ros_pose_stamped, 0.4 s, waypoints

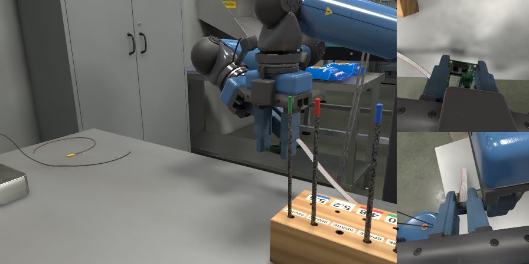R 476 -51 113, 2 86 -51, 100 -2 1, 17. L 521 -36 91, 1 0 -100, -1 -100 0, 39. Camera 978 297 287, -63 -72 -29, -74 67 -4
right_pose: {position: {x: 0.4760, y: -0.0506, z: 0.1129}, orientation: {x: -0.619, y: -0.611, z: -0.355, w: 0.342}}
right_gripper: {position: 0.0166}
left_pose: {position: {x: 0.5214, y: -0.0357, z: 0.0914}, orientation: {x: -1.000, y: 0.005, z: -0.004, w: 0.000}}
left_gripper: {position: 0.0388}

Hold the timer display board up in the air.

right_pose: {position: {x: 0.4755, y: -0.0501, z: 0.1149}, orientation: {x: -0.624, y: -0.608, z: -0.353, w: 0.341}}
right_gripper: {position: 0.0266}
left_pose: {position: {x: 0.5210, y: -0.0358, z: 0.0933}, orientation: {x: -1.000, y: 0.005, z: 0.000, w: -0.001}}
left_gripper: {position: 0.0000}
